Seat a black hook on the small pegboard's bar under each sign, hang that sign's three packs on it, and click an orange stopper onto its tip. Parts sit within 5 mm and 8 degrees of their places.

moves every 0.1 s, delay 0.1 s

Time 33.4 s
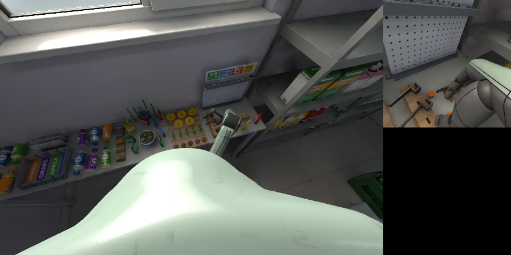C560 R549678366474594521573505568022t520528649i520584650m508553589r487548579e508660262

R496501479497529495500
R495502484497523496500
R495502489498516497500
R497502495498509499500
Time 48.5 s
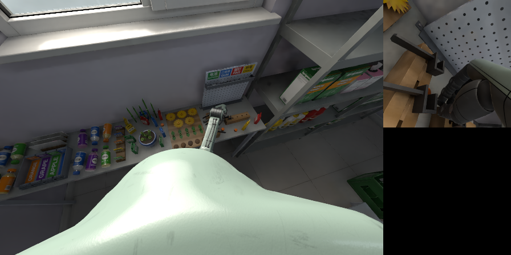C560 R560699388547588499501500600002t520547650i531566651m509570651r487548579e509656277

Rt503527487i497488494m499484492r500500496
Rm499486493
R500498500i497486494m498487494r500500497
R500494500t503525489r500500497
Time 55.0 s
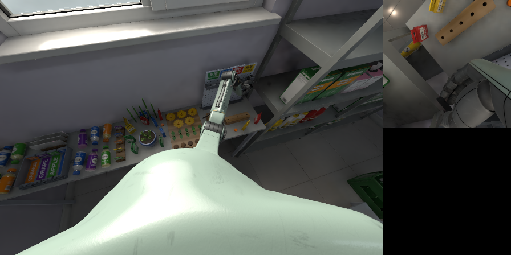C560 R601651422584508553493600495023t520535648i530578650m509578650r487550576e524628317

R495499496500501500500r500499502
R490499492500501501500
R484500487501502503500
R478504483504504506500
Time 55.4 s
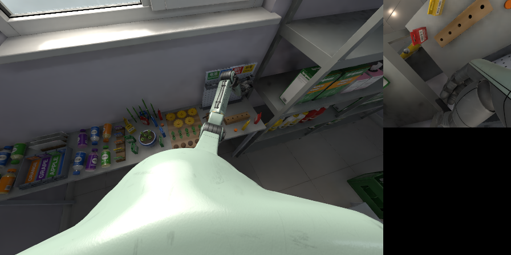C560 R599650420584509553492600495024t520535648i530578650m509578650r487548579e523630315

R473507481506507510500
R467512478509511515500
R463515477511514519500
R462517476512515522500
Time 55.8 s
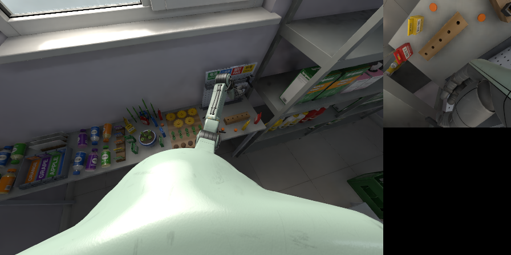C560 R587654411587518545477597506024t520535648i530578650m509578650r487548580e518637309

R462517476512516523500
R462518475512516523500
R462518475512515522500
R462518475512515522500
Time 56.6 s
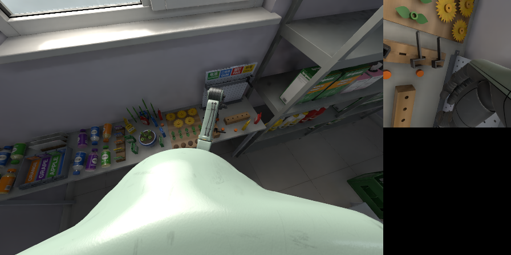C560 R553671388575563522438554558024t520535648i530578650m509578650r487548580e510652287

R464519474512515523500
R464519473513515523500
R466518474512515522500
R473515479509512517500
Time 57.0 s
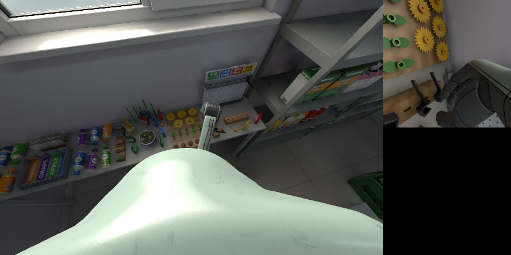C560 R535680377554582520442519579024t520535648i530578650m509578650r487548580e505659268

R481511486507508512500
R490506493504504507500
hold
hold
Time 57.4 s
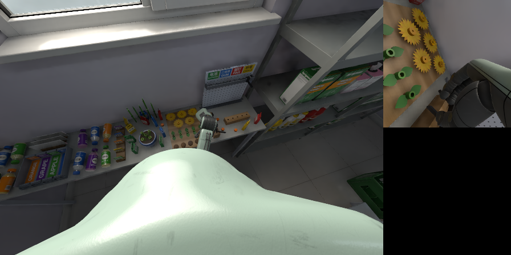C560 R526685370541588524451499587024t520535648i530578650m509578650r487548580e501661254

hold
R503505502
R505511503
R507514504499501499500
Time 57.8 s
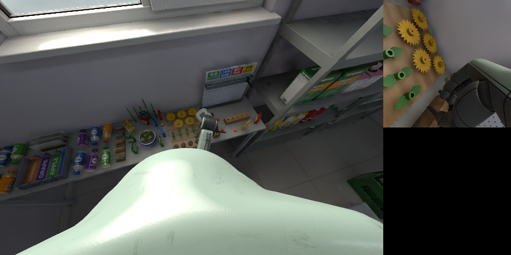C560 R526686371540589523451499587024t520535648i530578650m509578650r487548580e501661255

R508515505
R507514505
R505512503
R504509502
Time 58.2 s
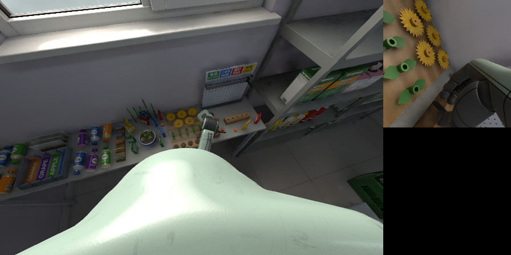C560 R529693373541588522452501588024t520535648i530578650m509578650r487548580e502661255

R503506502
hold
R501502500t500500501
Rt500499501
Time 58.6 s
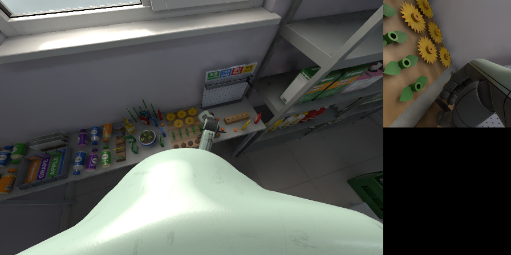C560 R531695373541588522452500588024t519535648i530578650m509578650r487548580e502661256

hold
Rt500500501i500498500m499498500
Rt500504500i500495500m499495500
Rt500505500i500495500m500495500
Rt500506500i500494500m500495500
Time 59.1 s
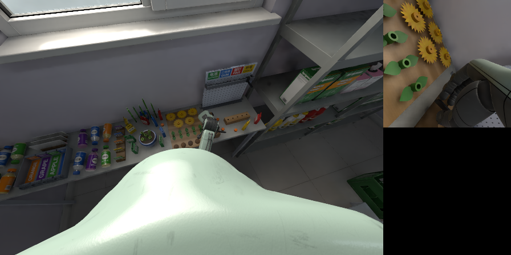C560 R531695373541588522452501588019t519537649i530575650m508574650r487548580e502661256

Rt500505500i500494500m500495500
Rt500505500i500494500m500495500
Rt500505500i500494500m500495500
Rt500505500i500494500m500495500
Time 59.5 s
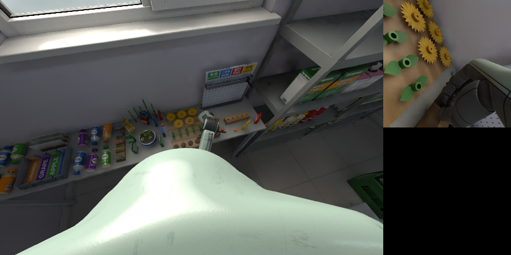C560 R531695373541588522452501588006t519543649i530567650m508568650r487548580e502661256

Rt500506500i500495500m500494500
Rt500505498i500497498m500498498
Rt501515494i498492496m499494496r500500497
Rt503525489i497488494m499490493r500500496
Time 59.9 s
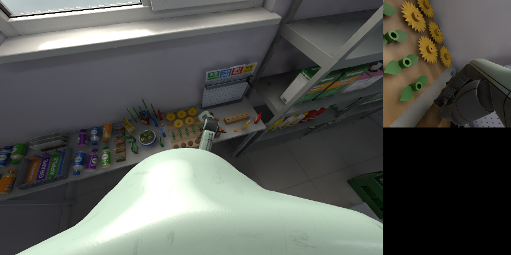C560 R531696373541588522452501588000t520545649i531564650m508565650r487548580e502661256

R500499500t502519493i498491497m499491496
R500495500i498491496r500500497
R500489501r500500497
R505481504498497496500r500500497
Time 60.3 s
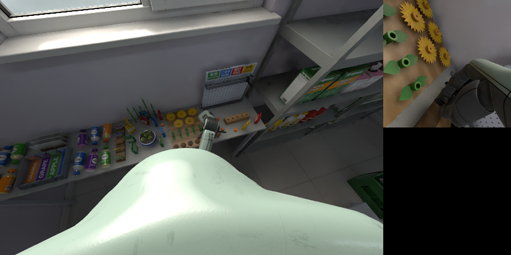C560 R531695373541588522452500588000t519547648i531564650m508565650r487548575e502661256

R512474509494493491500r500501497
R520470515490489484500t502519492i497490496m500491495r500501497
R527470519488486479500t503522491i497488495m499490494r500501497
R530470521486485477500t503524490i497487495m499488494r500501497
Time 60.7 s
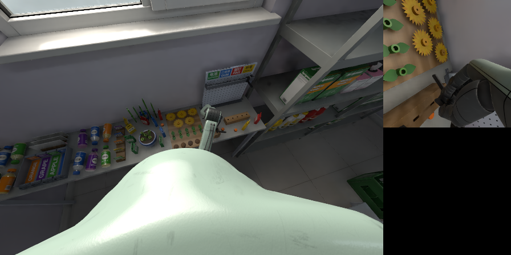C560 R536684377551584520444514582000t519547648i531564650m508565650r487549571e505659266

R531469521485484476500t503526489
R531469521485484476500r500501498
R531470521486484476500i497486494r500502499
R531470520486484476500
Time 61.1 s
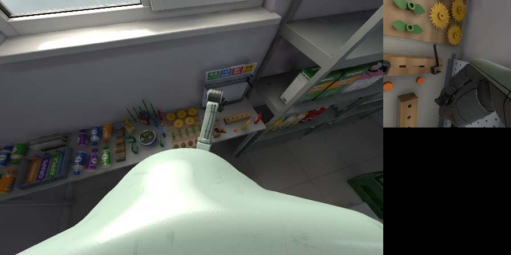C560 R553668387576562520439556556000t519547648i531564650m508565649r487551568e510652286

R532470520486484476500
R532470520486483476500
R532471519485483476500
R533471519486484476500
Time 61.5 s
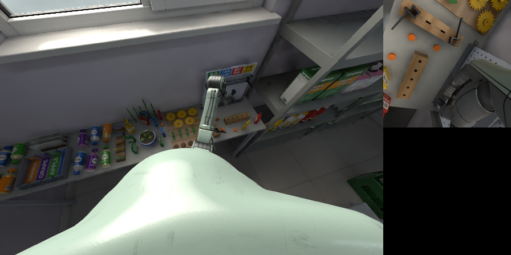C560 R568654396588537530455585526000t519547648i531563650m508565650r487552568e512644300

R532471520486484476500
R525476523486483476500
R516483527487484476500
R505491527489487480500
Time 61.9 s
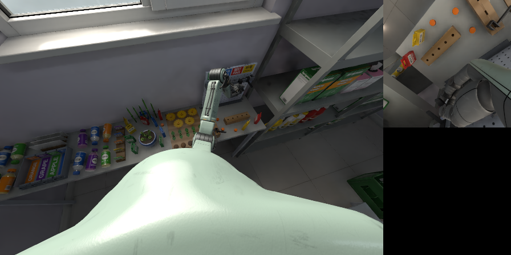C560 R581641407587514547485599498000t519547648i531563650m508565650r487552568e514638309

R497497523492490486500
R496501513496494493500
Rt505525489m499488493
R500500500t505523491i496488495m499489494
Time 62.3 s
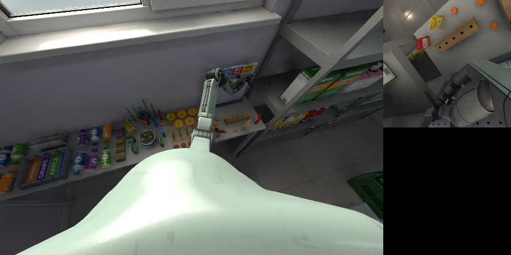C560 R581640415583504556504599487000t519547648i531563650m508565650r487552568e513635312

R500500500501500500500t504517494i497490496m499491496
hold
hold
R501503502502501504500
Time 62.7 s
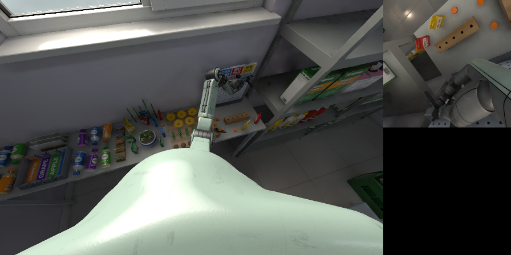C560 R580640415583504556504599487000t519547648i531564650m507565650r487552568e513636312

R502506504503502507500
R502507504502502505500
R500508502
R499506502500500501500
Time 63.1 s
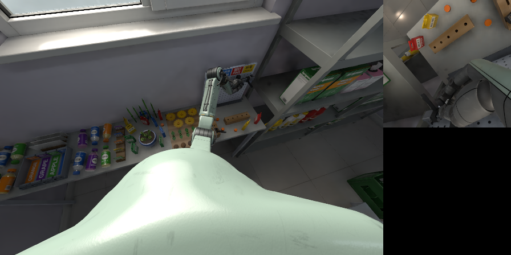C560 R581642416584508554497599490000t519547648i531564650m507565650r487552568e513634313

R499504503
R499503502
R500504500
R500505500
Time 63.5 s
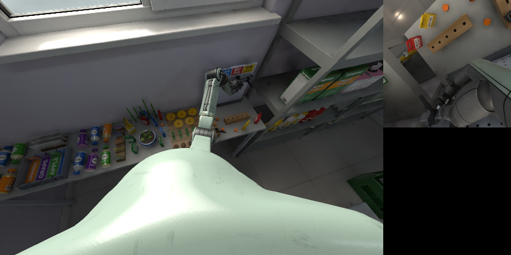C560 R581644417584508554497599490000t519546648i531564650m507564649r487552568e514634314

R500507500
R500508499501500500500
R500509499502500501500
R500509499504500501500
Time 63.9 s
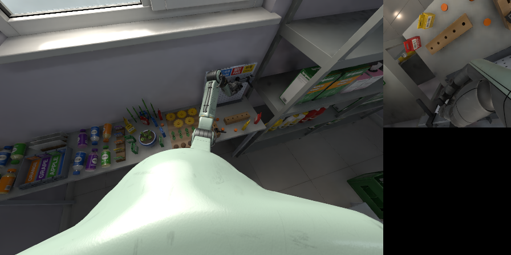C560 R581647417584508554496600491000t519546648i531564650m507564650r487552568e514635312

R500508500505500501500
R500507500505500501500
R500505500504500501500
R500503500503500501500
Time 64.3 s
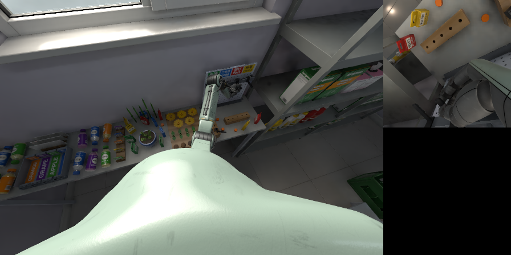C560 R581651417584506554494600498000t519546648i531564650m507564650r487552568e513637310

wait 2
Rt502509497i498494498m500496498
Rt501500500i500499500m500499500
Rt500499500i500501500m500501500
hold
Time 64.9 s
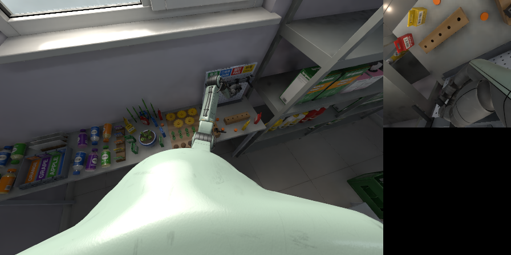C560 R581651417584505555494600500001t519545649i531564650m507565650r487552568e513638309

Rt500500499i500501500m500501500
Rt500499500i500501500m500501500
Rt500495500i500506500m500505500r500500501
Rt500491500i500510499m500510499r500498505
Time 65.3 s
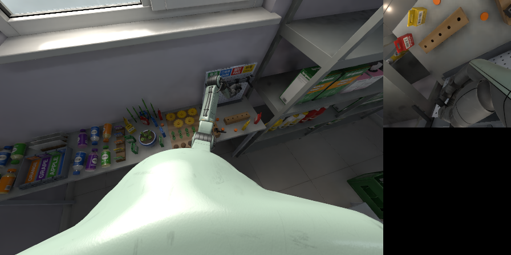C560 R581651417584505555494600500004t519544648i531566650m507567650r487552568e513638309

Rt500491500i500511500m500510500r500499506
Rt500495500r500499506
Rm501503500r500499506
Rr500498505
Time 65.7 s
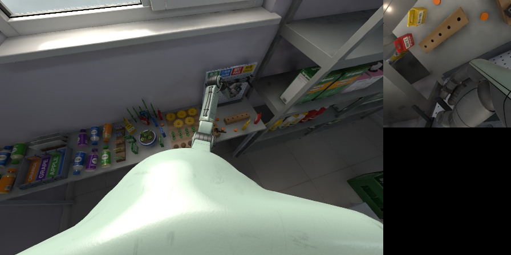C560 R581651417584505555494600500023t519535648i531577650m507577650r487550574e513638309

R499500499r500498504
R497500497
R493500493
R488500489501501501500
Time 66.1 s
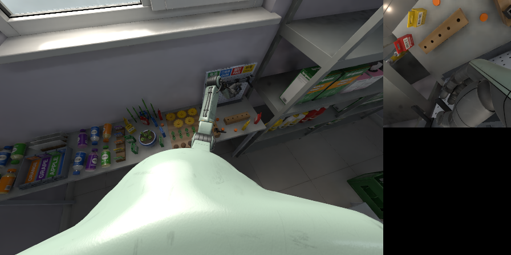C560 R580651416584505555494600500024t519535648i531578650m508578649r487548579e513639308

R484501486502503504500
R480505482504506509500
R477509480507509514500
R475513479510512518500
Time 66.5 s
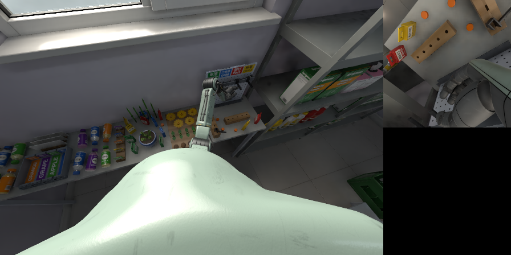C560 R572653409586511550484599506024t519535648i531578650m508578649r487548579e510642304

R474515478511514520500
R474517477512515522500
R474517478512516523500
R474517479512516523500
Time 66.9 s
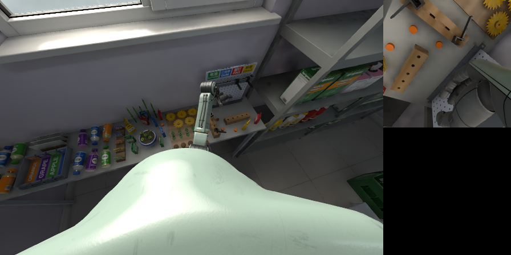C560 R561661398588531535458586528024t519535648i531578650m508578649r487548579e508647297

R474517481512515523500
R473517484512515523500
R471518487512516523500
R470518489512516523500
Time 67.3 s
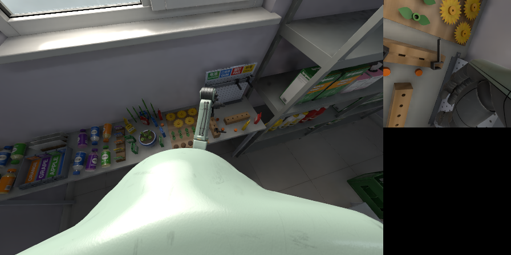C560 R548669390580555523442561554024t519535648i531578650m508578649r487548579e507651289

R469519492512515523500
R469519494512515523500
R469519495512515523500
R469519495512514523500
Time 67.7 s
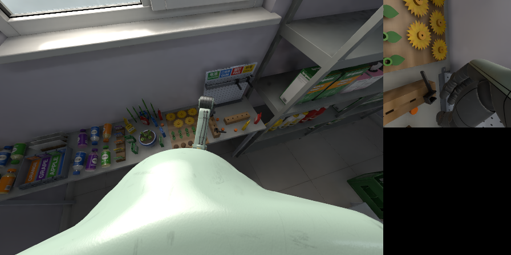C560 R534678387561577518442528577024t519535648i531578650m508578649r487548579e505656279

R472517496511512520500
R479512497509510515500
R488508498505506509500
R495504499502502504500
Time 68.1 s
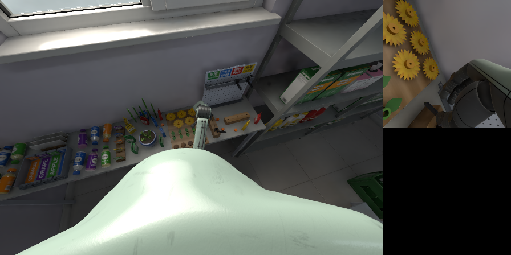C560 R523685385544587521452503588024t519535648i531578650m508578649r487548579e503659269

hold
hold
hold
R503505501500499500500
R505511502500498500500
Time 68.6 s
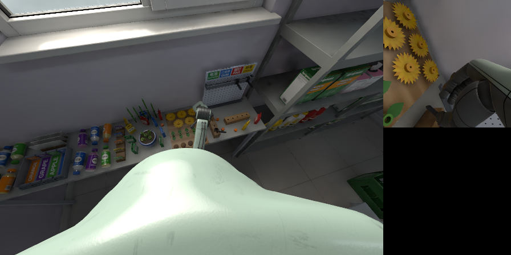C560 R521686385541588522453500588024t519535648i531578650m508578649r487548579e502659267

R506514503
R506514504500499499500
R507513504
R506512502
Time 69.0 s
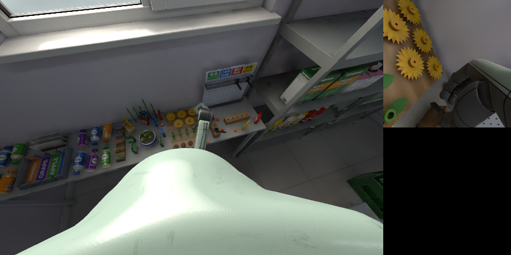C560 R524691386541588523452500587024t519535648i531578650m508578649r487548579e503659267

R504508502
R502506501
hold
R500501500
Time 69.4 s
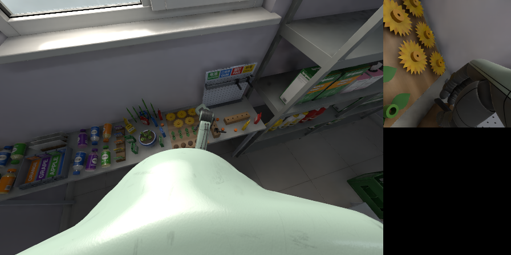C560 R526695387541588523451500587024t519535648i531578650m508578649r487548579e503659268

hold
hold
Rt500503500i500496500m500497500
Rt500504500i500494500m500496500
Rt500504500m500496500
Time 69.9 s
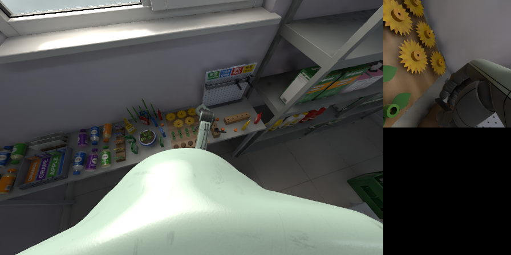C560 R526696387541588523451500587021t519536648i531576650m508577649r487548579e503659267

Rt500504500i499494499m500496500
Rt500504500i500494500m500496500
Ri500495500m500496500
Rt500504500i500495500m500496500
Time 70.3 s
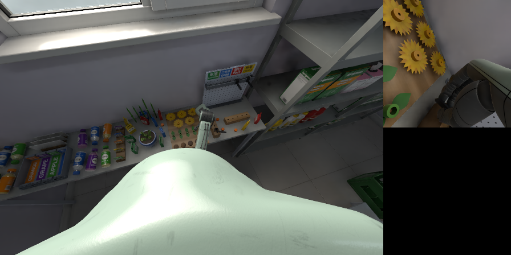C560 R526696387541588523451500587010t519541648i531568650m508571649r487548579e503659267

Rt500504500i500494500m500496500
Rt500504500m500496500
Rt500502500m500495500
Rt500499500i499499499m500498500
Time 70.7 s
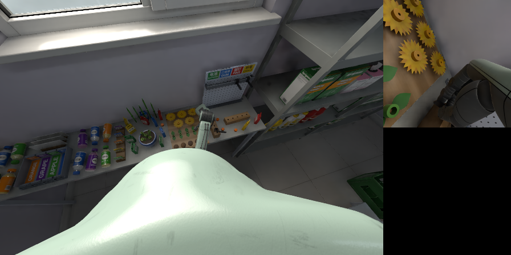C560 R526696387541588523451500587002t519544649i531563651m508567650r487548579e503659267

Rt501510497i498494498m499497498r500500499
Rt502521492i497490496m499493496r500500497
Rt504529488i497486494m499489494r500500496
R500497500
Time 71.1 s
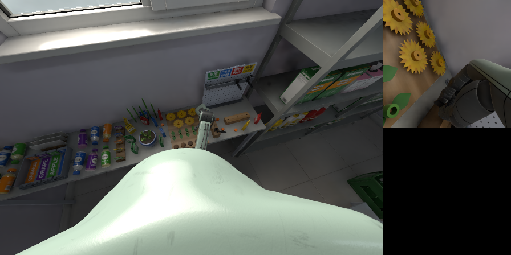C560 R526696387541588523451500587000t519545648i531562650m508565649r487548578e503659267

R500493500t504526489r500500497
R502485501499498498500r500500497
R506476503496495494500r500500497
R512470506492492488500r500501497
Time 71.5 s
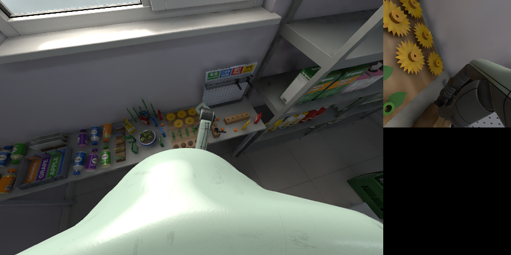C560 R527691388543587523449503586000t519546648i532561650m509565649r487548573e504659269

R517469508489488482500m498488494r500501497
R520468509487485478500
R522469509485484476500r500501497
R523468508485484476500
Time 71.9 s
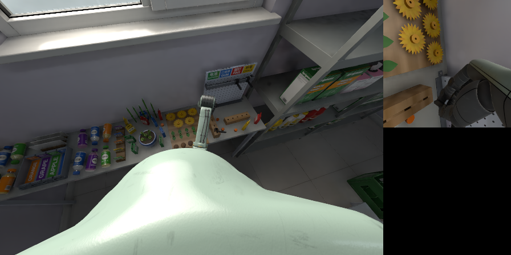C560 R535677391562576519439532572000t519546648i532562650m507565649r487549570e506655281

R522468508485484476500
R522469508485483475500r499502499
R523469508486483475500
R524469508486484476500
